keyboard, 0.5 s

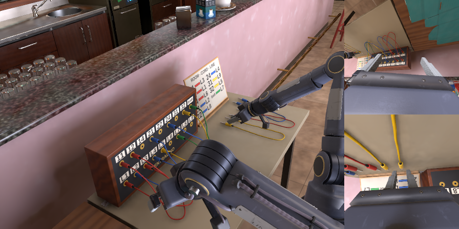R 218 791 1233, -61 64 46, -60 0 -80, 26. L -29 506 495, -27 80 54, -89 0 -45, 110. Base. Camera 832, -4 51 86, 100 8 0

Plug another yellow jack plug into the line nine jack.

R> a4 f22 w3
